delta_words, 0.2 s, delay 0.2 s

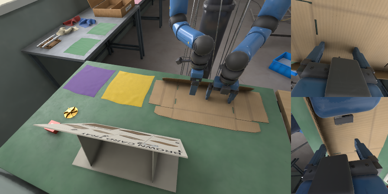R 201 519 494, 0 100 1, -27 1 -96, 94. L 321 564 437, 0 100 -1, -95 0 31, 94. Base. Camera 578, -7 76 64, 100 9 0

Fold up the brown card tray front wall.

R left 7 down 22 near 22 tipaway 0 L right 3 down 18 away 4 tipaway 1 cw 1 open 1 B500500500
